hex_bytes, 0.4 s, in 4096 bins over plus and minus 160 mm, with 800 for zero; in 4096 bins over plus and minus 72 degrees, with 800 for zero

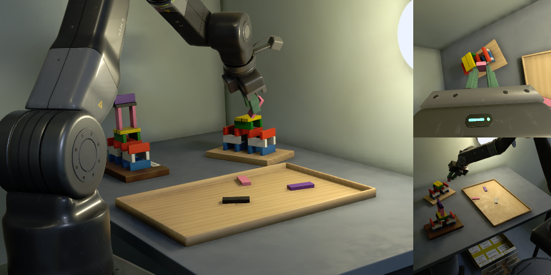R 92 249 1535, 20 79 58, 40 48 -78, 18. Camera 1194, -1 20 98, 100 5 0

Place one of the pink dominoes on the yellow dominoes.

8CE5239AE73090E533E2D
